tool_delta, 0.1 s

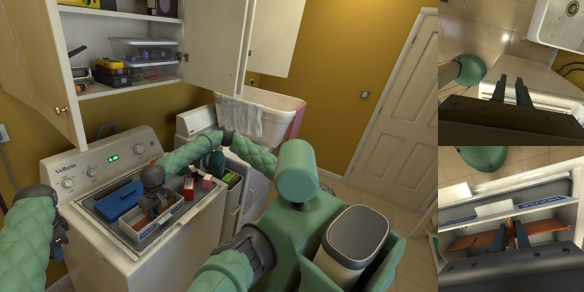R -204 737 683, 0 100 0, -56 0 -83, 20. L -415 637 414, 0 100 0, -83 0 56, 20. Base. Camera 785, 5 48 88, 99 -10 0

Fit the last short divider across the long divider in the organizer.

R500500481500500500500 L500500500
